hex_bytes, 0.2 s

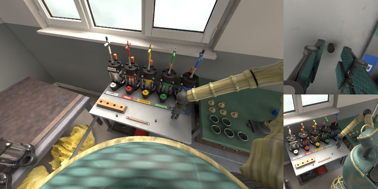R 272 760 410, 0 100 -1, 29 1 96, 32. Base. Camera 821, 0 77 64, 100 0 0

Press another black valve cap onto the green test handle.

7FF7FC803800800800B70800800800
